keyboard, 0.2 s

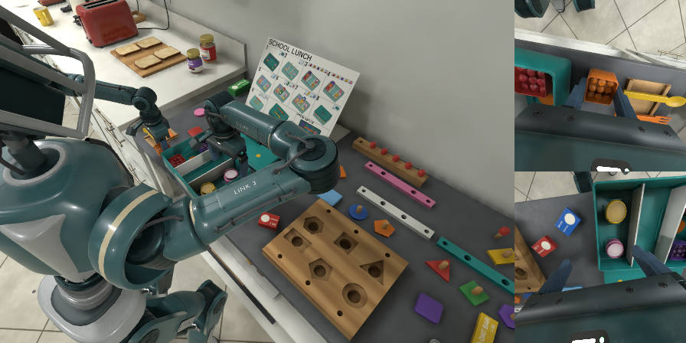R -104 601 571, -1 100 0, -76 0 65, 110. L -373 700 763, 0 100 0, -63 0 77, 46. Base. Camera 730, -3 74 67, 100 3 0

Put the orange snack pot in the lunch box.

L> r15 x5
